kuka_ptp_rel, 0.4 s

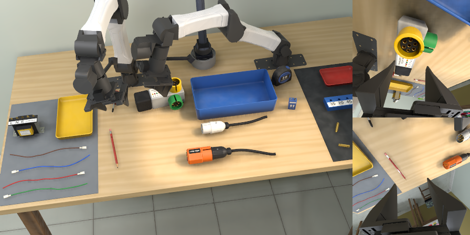R joints -16 5 88 78 75 -5, 348 -339 174, 23 21 -95, 13 96 24, 75. L joints 73 55 31 78 88 -7, 208 -180 90, 6 -28 -96, 98 17 1, 75. Camera 1383 -205 1250, -66 4 -75, 12 99 -6

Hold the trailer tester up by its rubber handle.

L: PTP_REL {A1 0.90, A2 -3.52, A3 12.65, A4 -10.71, A5 -0.99, A6 -0.46}
